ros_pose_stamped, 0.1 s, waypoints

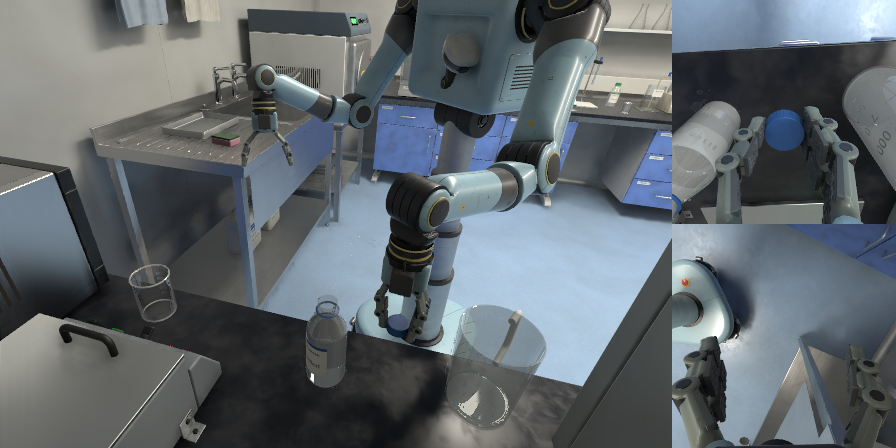R 531 -193 177, 7 21 -97, 94 -33 0, 104. L 528 415 111, -1 0 -100, -64 77 1, 36. Camera 845 735 557, -44 -74 -51, -87 49 4
right_pose: {position: {x: 0.5308, y: -0.1927, z: 0.1770}, orientation: {x: -0.810, y: -0.576, z: -0.091, w: 0.067}}
right_gripper: {position: 0.1040}
left_pose: {position: {x: 0.5280, y: 0.4152, z: 0.1110}, orientation: {x: 0.339, y: -0.941, z: -0.002, w: 0.003}}
left_gripper: {position: 0.0360}

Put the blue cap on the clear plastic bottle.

right_pose: {position: {x: 0.5309, y: -0.1935, z: 0.1771}, orientation: {x: -0.812, y: -0.572, z: -0.090, w: 0.066}}
left_pose: {position: {x: 0.5485, y: 0.4061, z: 0.1585}, orientation: {x: 0.345, y: -0.939, z: -0.003, w: 0.003}}
left_gripper: {position: 0.0000}
